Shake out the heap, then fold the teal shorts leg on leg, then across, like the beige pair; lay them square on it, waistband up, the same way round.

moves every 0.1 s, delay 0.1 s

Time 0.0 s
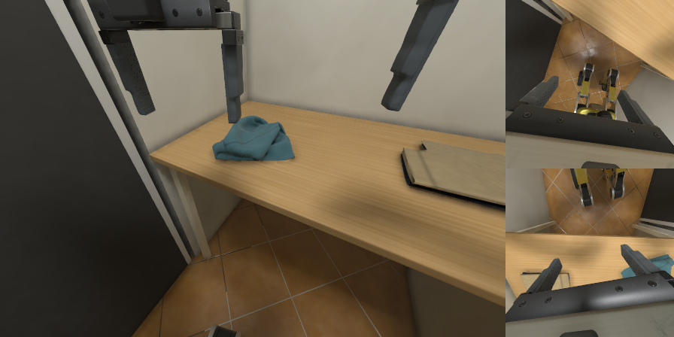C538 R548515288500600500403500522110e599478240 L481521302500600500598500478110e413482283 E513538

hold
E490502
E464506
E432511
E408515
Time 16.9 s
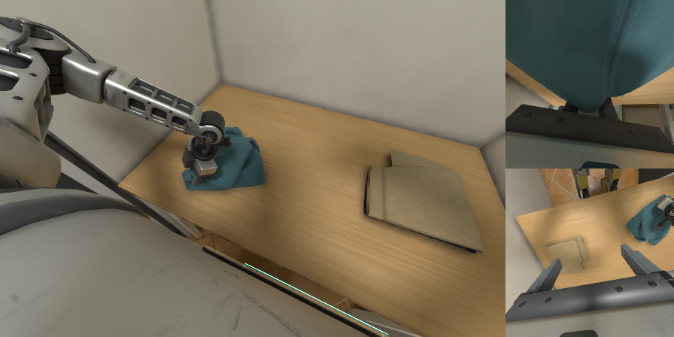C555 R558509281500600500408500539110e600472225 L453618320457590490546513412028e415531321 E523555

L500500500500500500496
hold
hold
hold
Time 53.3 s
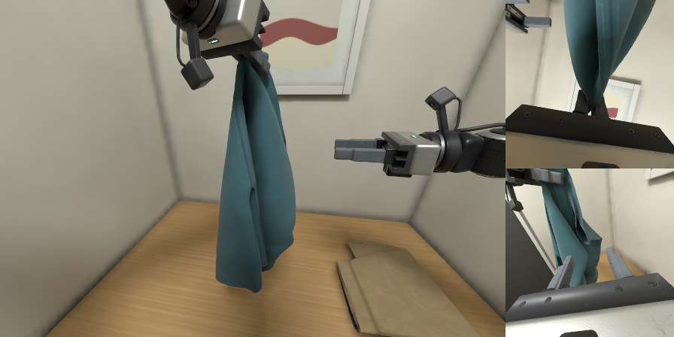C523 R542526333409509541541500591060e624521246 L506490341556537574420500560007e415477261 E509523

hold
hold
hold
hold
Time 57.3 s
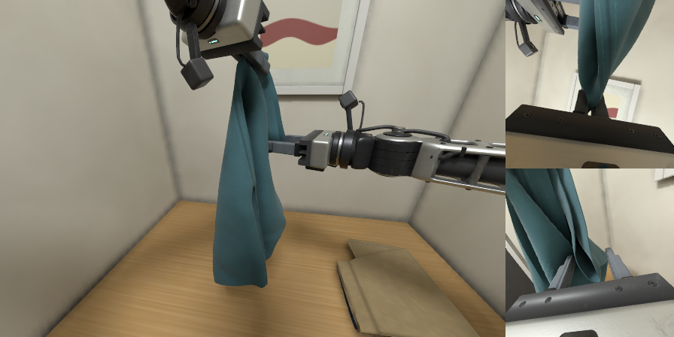C523 R510525344414503551552500586057e611522268 L506490341556537574420500560007e415477261 E509523

R500500500
hold
hold
hold
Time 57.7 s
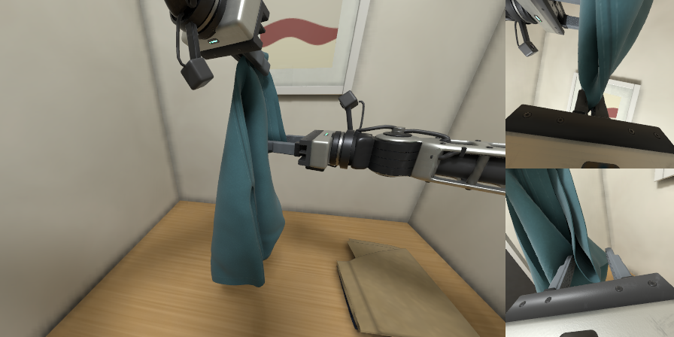C523 R510525344414503551552500586057e611522268 L506490341556537574420500560007e415477261 E509523

hold
hold
hold
hold
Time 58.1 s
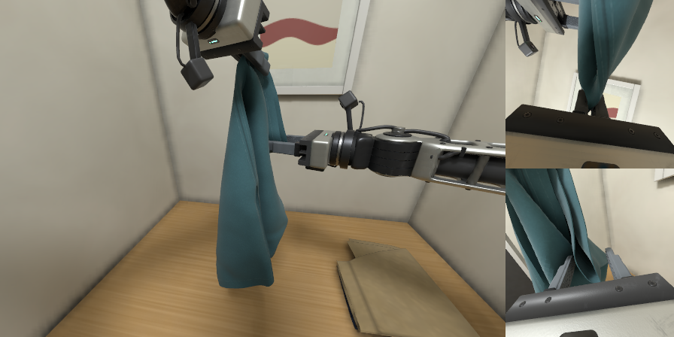C523 R510525344414503551552500586057e611522268 L506490341556537574420500560007e415477261 E509523

hold
hold
hold
hold
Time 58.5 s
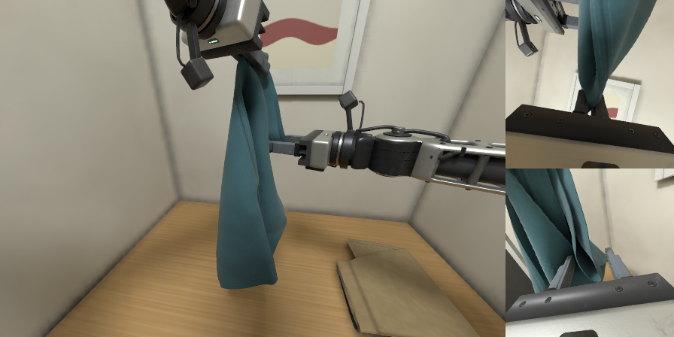C523 R510525344414503551552500586057e611522268 L506490341556537574420500560007e415477261 E509523

R500500500
hold
hold
hold
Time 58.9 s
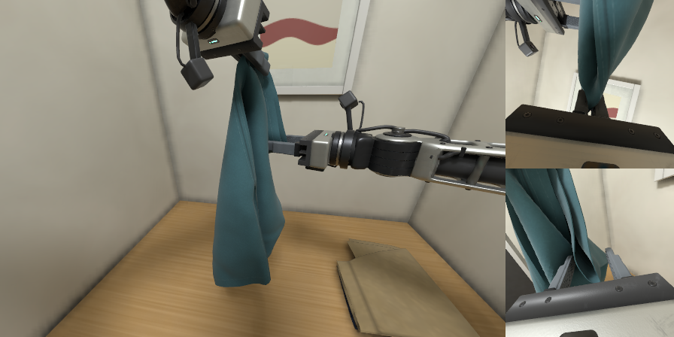C523 R510525344414503551552500586057e611522268 L506490341556537574420500560007e415477261 E509523

hold
hold
hold
hold
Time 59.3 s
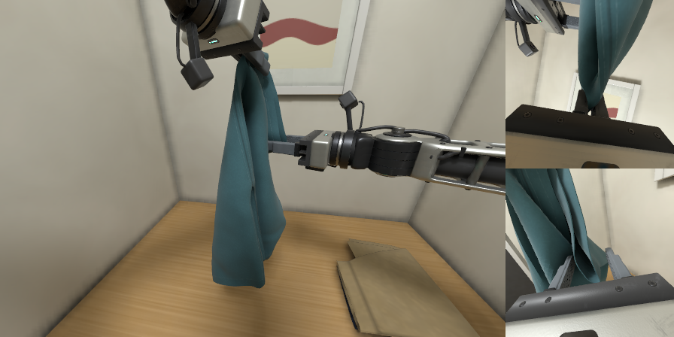C523 R510525344414503551552500586057e611522268 L506490341556537574420500560007e415477261 E509523

hold
hold
hold
hold
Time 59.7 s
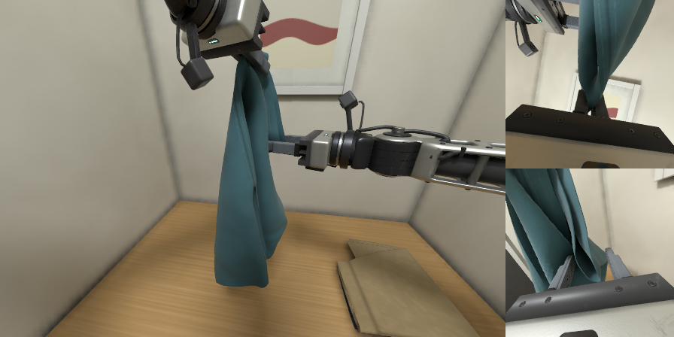C523 R510525344414503551552500586057e611522268 L506490341556537574420500560007e415477261 E509523

hold
hold
hold
hold
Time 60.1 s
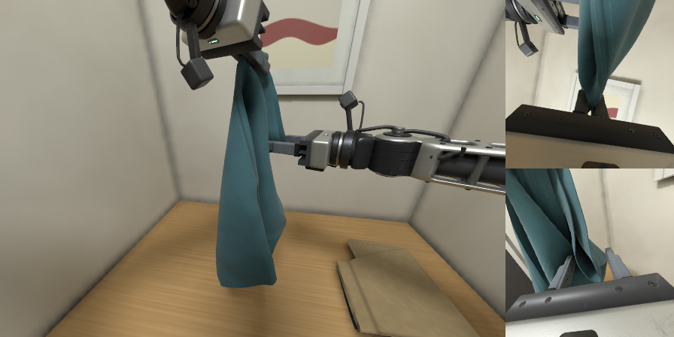C523 R510525344414503551552500586057e611522268 L506490341556537574420500560007e415477261 E509523

hold
hold
hold
hold
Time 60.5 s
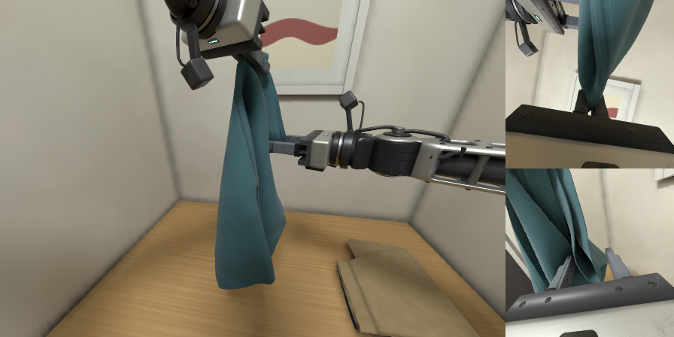C523 R510525344414503551552500586057e611522268 L506490341556537574420500560007e415477261 E509523

hold
hold
hold
R500500500500500500460
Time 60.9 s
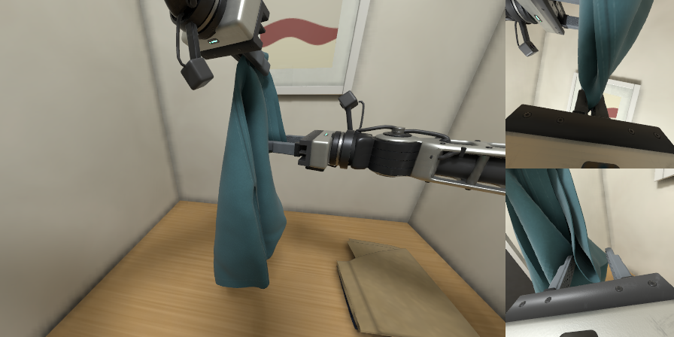C523 R510525344414503551552500586057e611522268 L506490341556537574420500560007e415477261 E509523

R500500500500500500460
R500500500500500500460
R500500500500500500492
R500500500500500500495
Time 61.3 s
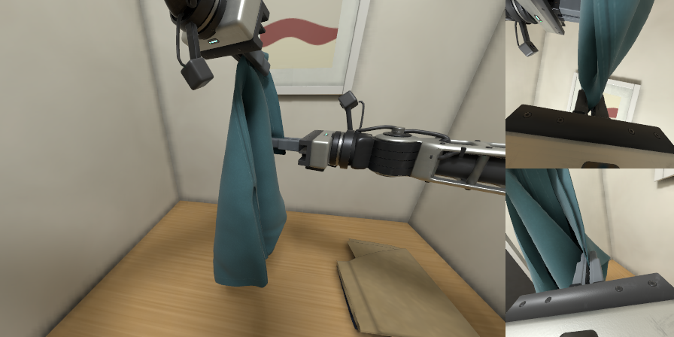C523 R510525344414503551552500586007e611522268 L506490341556537574420500560007e415477261 E509523

hold
hold
hold
hold
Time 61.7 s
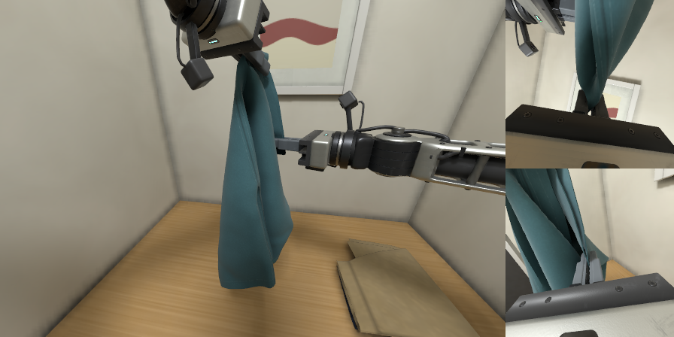C523 R510525344414503551552500586003e611522268 L506490341556537574420500560007e415477261 E509523

hold
hold
hold
hold
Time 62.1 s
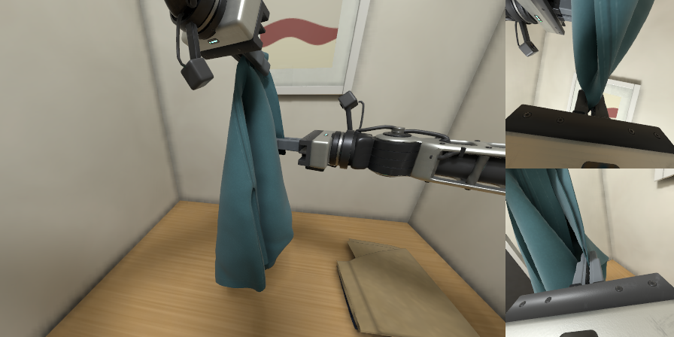C523 R510525344414503551552500586003e611522268 L506490341556537574420500560007e415477261 E509523

hold
hold
hold
hold
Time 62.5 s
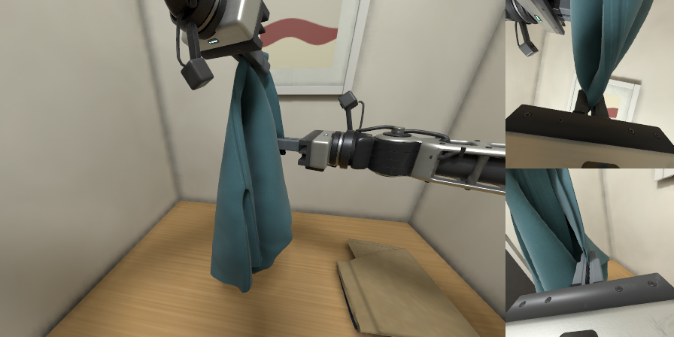C523 R510525344414503551552500586003e611522268 L506490341556537574420500560007e415477261 E509523

hold
hold
hold
hold
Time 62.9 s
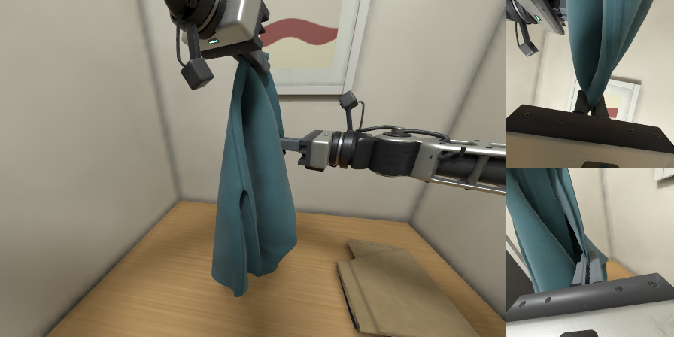C523 R510525344414503551552500586003e611522268 L506490341556537574420500560007e415477261 E509523

hold
hold
hold
hold
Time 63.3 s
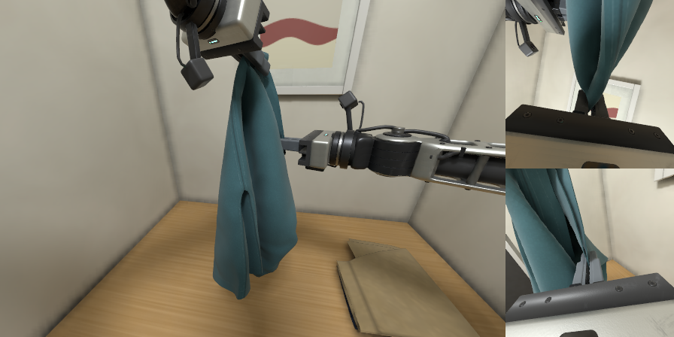C523 R510525344414503551552500586003e611522268 L506490341556537574420500560007e415477261 E509523

hold
hold
hold
hold
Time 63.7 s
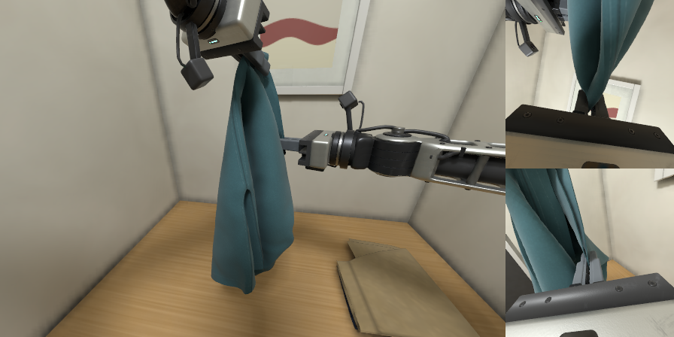C523 R510525344414503551552500586003e611522268 L506490341556537574420500560007e415477261 E509523

hold
hold
hold
hold
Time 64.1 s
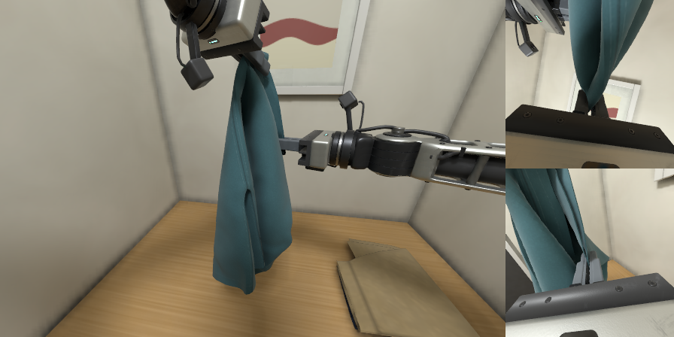C523 R510525344414503551552500586003e611522268 L506490341556537574420500560007e415477261 E509523

hold
hold
hold
hold
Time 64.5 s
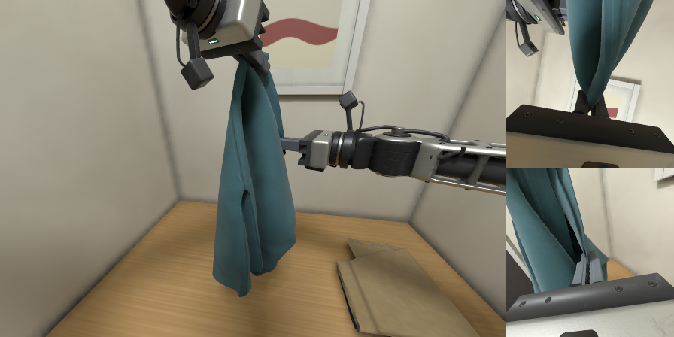C523 R510525344414503551552500586003e611522268 L506490341556537574420500560007e415477261 E509523

hold
hold
hold
hold
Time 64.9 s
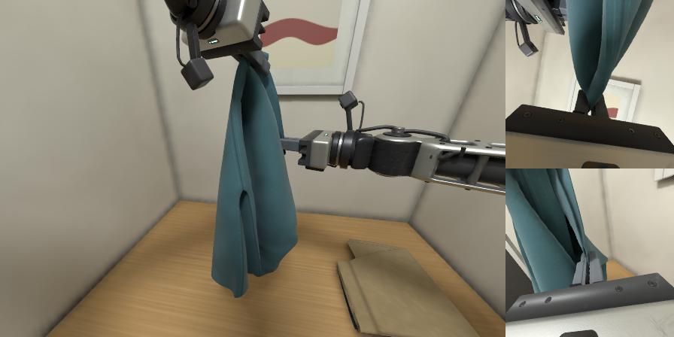C523 R510525344414503551552500586003e611522268 L506490341556537574420500560007e415477261 E509523

hold
hold
hold
hold
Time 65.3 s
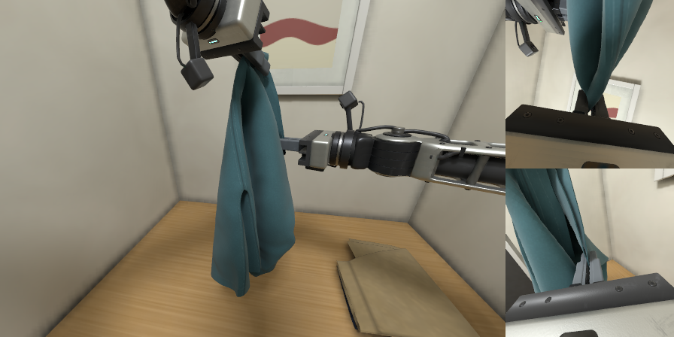C523 R510525344414503551552500586003e611522268 L506490341556537574420500560007e415477261 E509523

hold
hold
hold
hold
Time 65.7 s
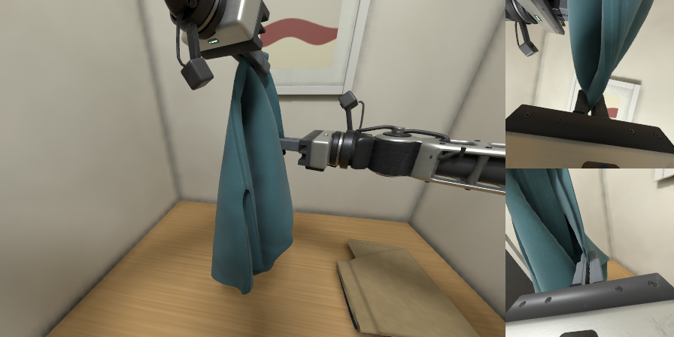C523 R510525344414503551552500586003e611522268 L506490341556537574420500560007e415477261 E509523

hold
hold
hold
hold
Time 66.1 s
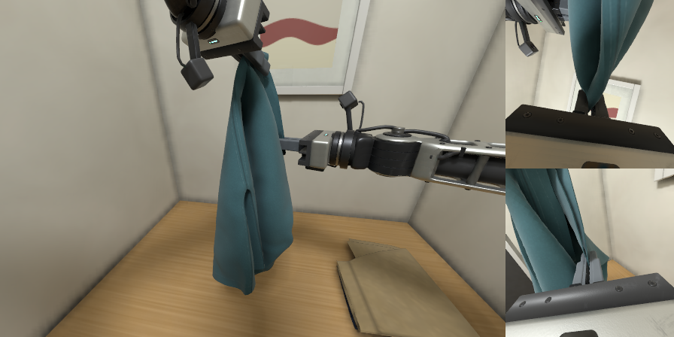C523 R510525344414503551552500586003e611522268 L506490341556537574420500560007e415477261 E509523

hold
hold
hold
hold
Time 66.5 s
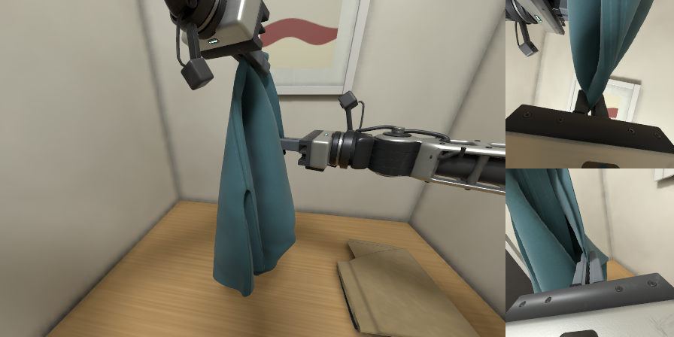C523 R510525344414503551552500586003e611522268 L506490341556537574420500560007e415477261 E509523

hold
hold
hold
R501499497499498497500 L498501499500503500500
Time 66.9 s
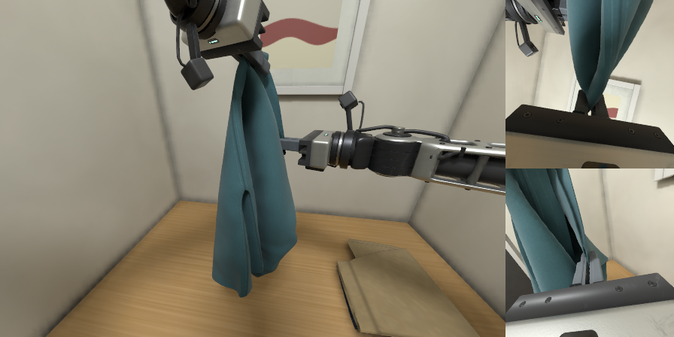C523 R510525344414503551552500586003e611522268 L506490341556537574420500560007e415477261 E509523

R504497495498497495500 L496502498500506500500e484514513
R507494494496497492500e493460485 L494504497500510499500e477523520
R509493492494496489500e488451481 L493506497501513499500e474529522
R511491490494495487500 L492507496501514499500e474533522
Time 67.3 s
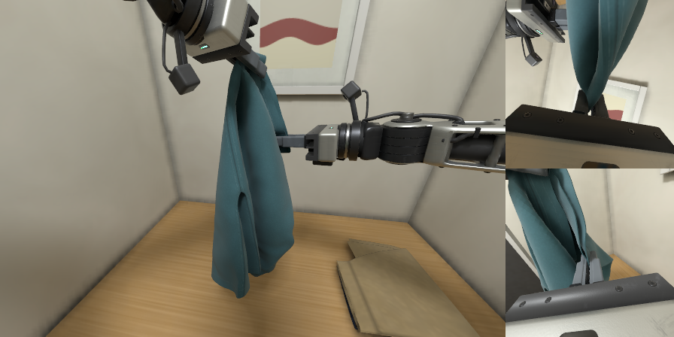C523 R511524342413511548548500588003e610512265 L504491340562537569426500567007e409483266 E509523

R512491489493494486500 L492507494501515498500
R512490488493494485500 L494507494501516498500
R511489488494495485500e484473486 L495507494501515498500
R511489489494495486500e488482491 L497508494501514498500
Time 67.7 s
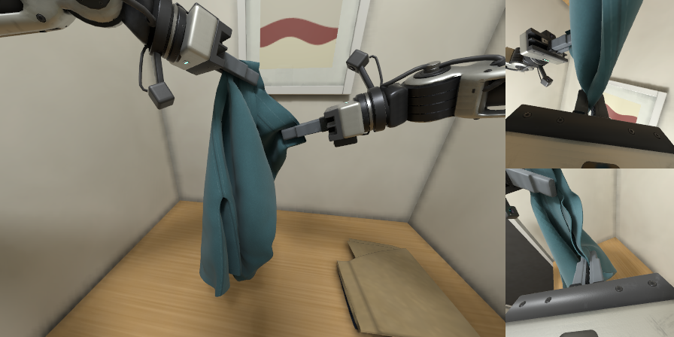C523 R517520337414533539541499591003e603494256 L501494338577534554443500582007e399497275 E509523

R511490489494495486500e489486495 L499508493501513498500
R510489489494494486500e489489497 L500508493501512498500
R510488488495494486500e489491499 L501508493501512498500
R510488488495495485500e489492501 L502508493501511497500
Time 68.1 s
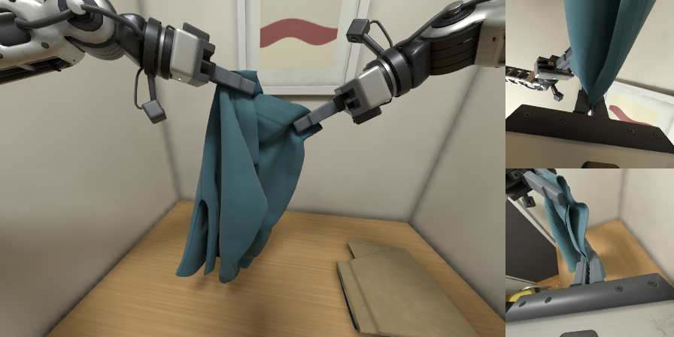C523 R521515333421554528534500594003e598487253 L500498335587530538460500591007e394507279 E509523

R510488489496495485500e488493502 L503508493500511497500
R509487489496495485500e487494504 L504509492500511498500
R510487489496496485500e486495506 L504509492501511498500
R510487489496496484500e484495507 L505509492501510497500
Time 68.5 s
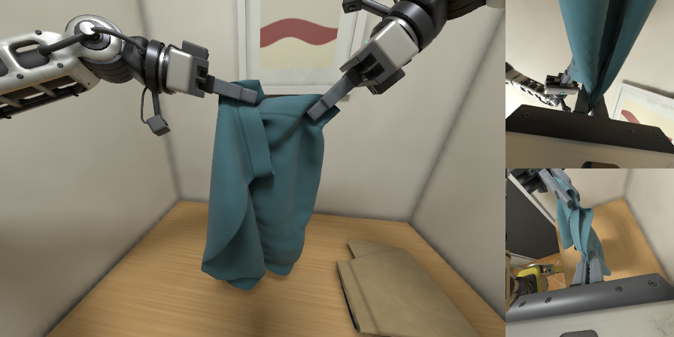C523 R526509327436575518526499597003e593484253 L502502332594526522477501597007e394514283 E509523

R509486490496495484500e483495509 L506509492500509497500
R509486490496496484500e481495509 L507509491500509497500
R510486490496496484500e480495508 L509509491500509497500
R509486490497496485500e479494506 L509509492500508498500
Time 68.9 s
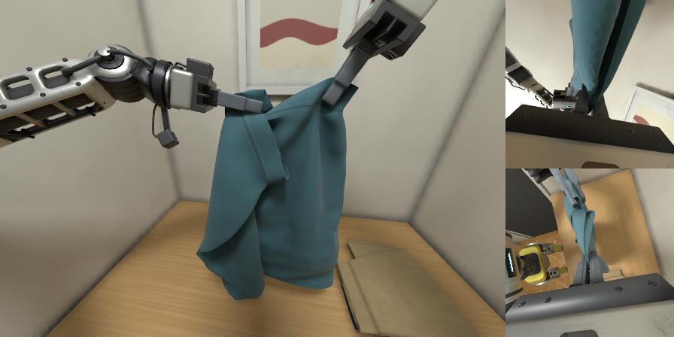C523 R530504323453588510521499598003e585482257 L504506329597522510490500599007e394520287 E509523

R508486491498497487500e478494504 L508509494500507498500
R506488493498498490500e481495502 L506508495500505499500
R505491495499499493500e486496502 L504506496500503500500
R504494497500499496500e494498500 L502504498500502500500
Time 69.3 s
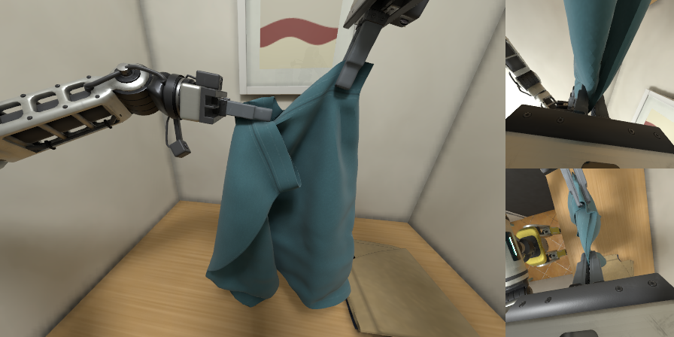C523 R533499319471596505516500599003e576479259 L508509326598517500500500600007e396524290 E509523

L500504500
hold
hold
hold
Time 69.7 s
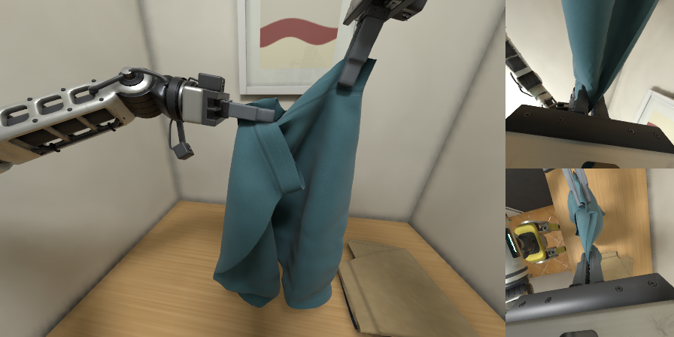C523 R534498319475597504515500599003e574479259 L509509325599516498502500600007e397525291 E509523

hold
hold
R501497500
hold
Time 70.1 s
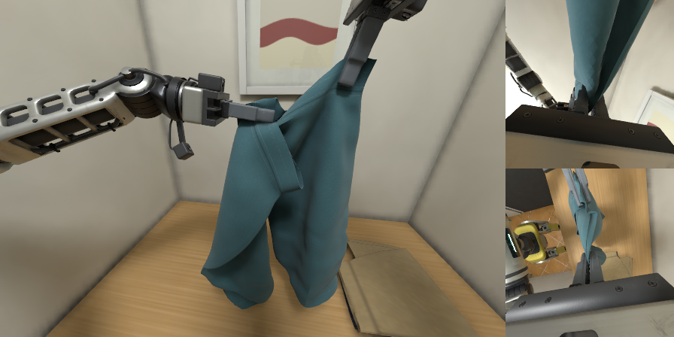C523 R534498319475597504515500599003e574479259 L509509325599516498502500600007e397525291 E509523

hold
hold
hold
hold
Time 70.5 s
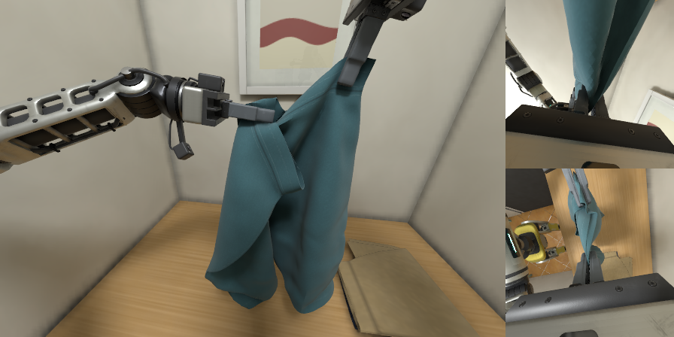C523 R533498319475597504515500599003e574479259 L509509325599516498502500600007e397525291 E509523

hold
hold
hold
hold
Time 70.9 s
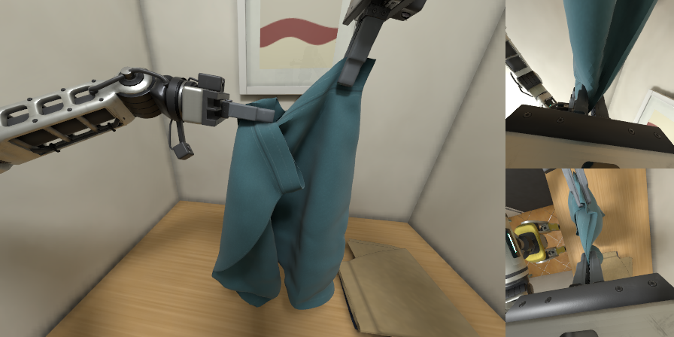C523 R533498319475597504515500599003e574479259 L509509325599516498502500600007e397525291 E509523

hold
hold
hold
hold
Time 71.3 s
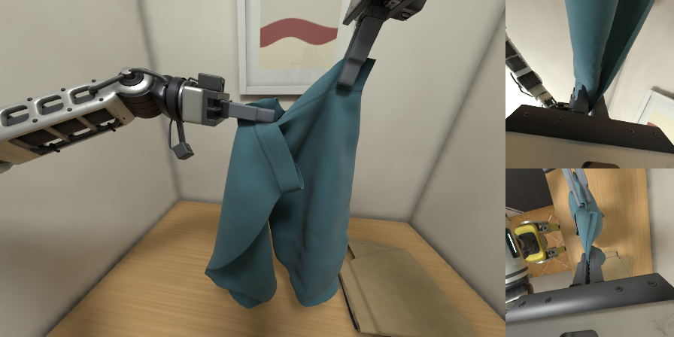C523 R533498319475597504515500599003e574479259 L509509325599516498502500600007e397525291 E509523

hold
hold
hold
hold
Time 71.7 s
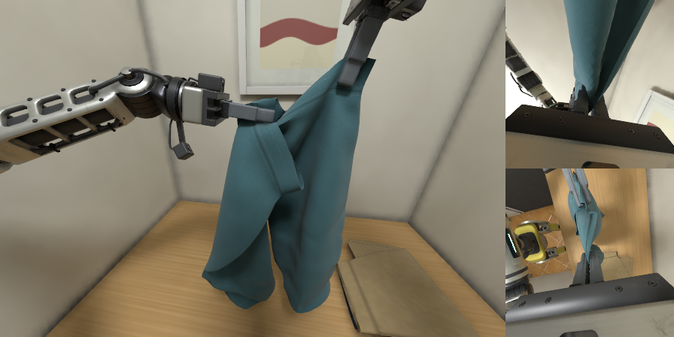C523 R533498319475597504515500599003e574479259 L509509325599516498502500600007e397525291 E509523

hold
L499504501500500502513
L501504500500500502533
L502503500
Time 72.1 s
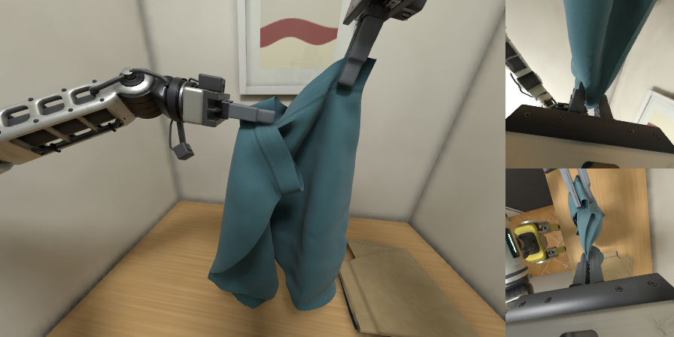C523 R534497319475597504515499599003e574479259 L509510325599517498502500600031e397525291 E509523

L503500499500500501520
hold
L499500500
L494499501
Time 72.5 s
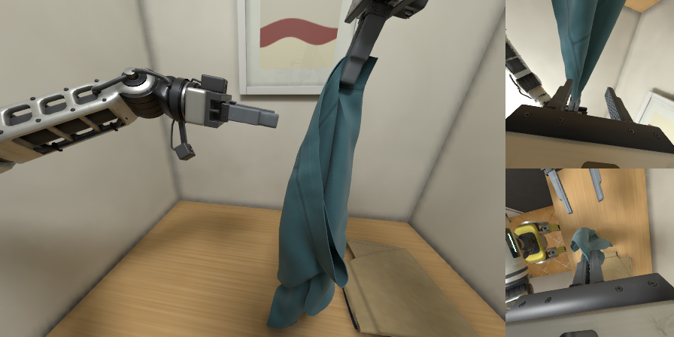C523 R534497319475597505515499599003e574479259 L510510325598518498502501600060e397524291 E509523

L490498502
L487501503501502502500
L484506505501504505500
L479511508500506508500
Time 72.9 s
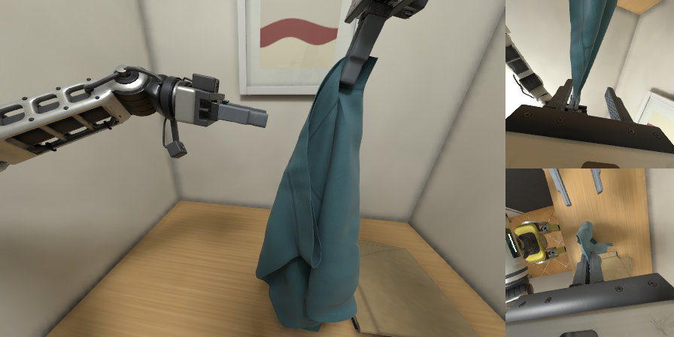C523 R534497319475597505515499599003e574479259 L506510326598519497503500600060e396525290 E509523

L476515510501508509500
L481520509501508508500
L489525507501507507500
L495529506500505505500
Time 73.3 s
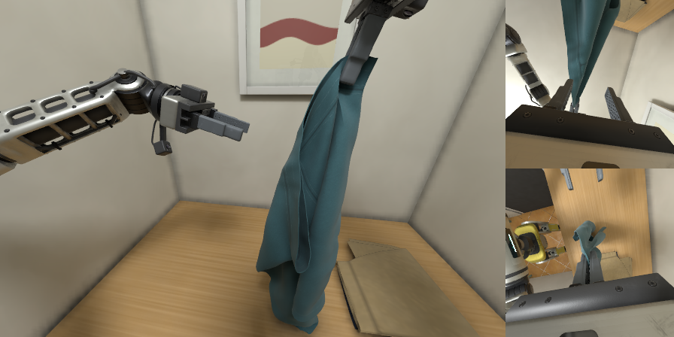C523 R534497319475597505515499599003e574479259 L497518330594532486515500599060e396526291 E509523

L499532506500504504500e502506503
L500536505501503503500
L500538505501503502500
L499542505500502502500
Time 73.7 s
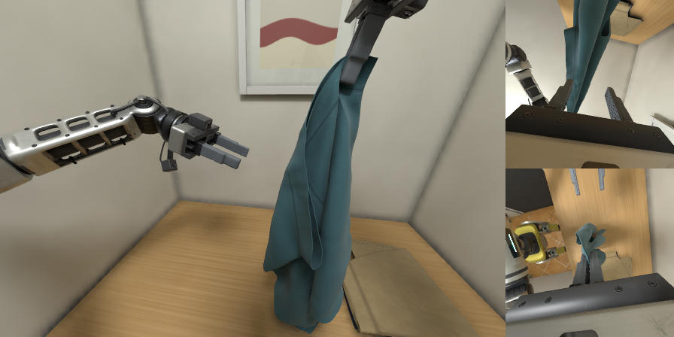C523 R534497319475597505515499599003e574479259 L496533332591537481521500598060e397530293 E509523

L499545504500502502500
L500545503
L500541502500501501500
L499533502e500509500
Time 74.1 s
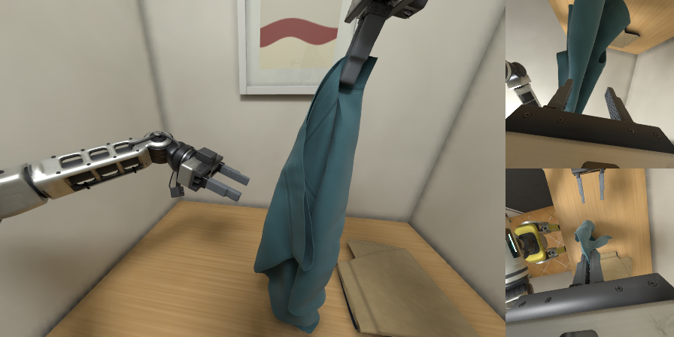C523 R534497319475597505515499599003e574479259 L496552334590539478523501597060e397538294 E509523

L500524501
L500514500
hold
hold
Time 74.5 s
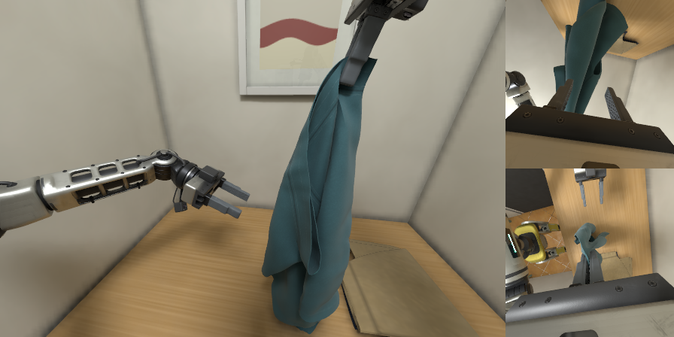C523 R534498319475597504515499599003e575479259 L496561334589539478524501597060e397541294 E509523

hold
hold
hold
hold
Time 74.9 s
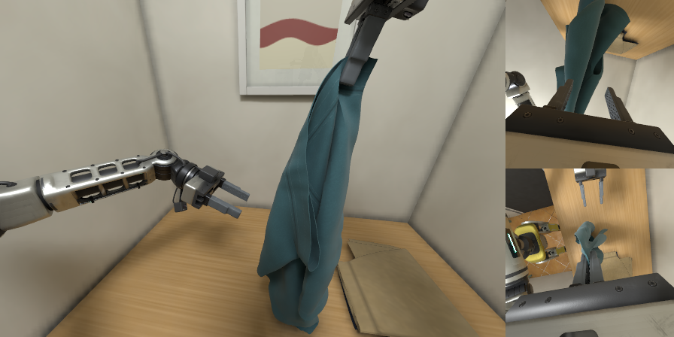C523 R534498319475597505515499599003e575479259 L496561334589539478524501597060e397541294 E509523

hold
hold
hold
hold
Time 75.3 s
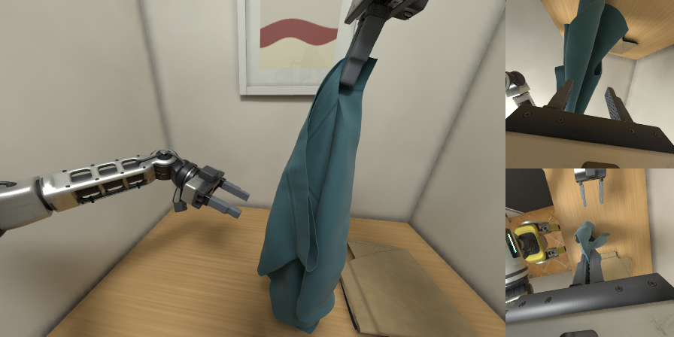C523 R534498319475597505515499599003e575479259 L496561334589539478524501597060e397541294 E509523

hold
hold
hold
hold
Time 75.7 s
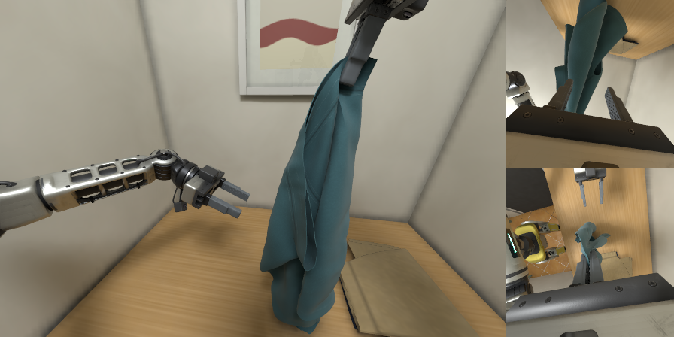C523 R534498319475597505515499599003e574479259 L496561334589539478524501597060e397541294 E509523

hold
hold
hold
hold
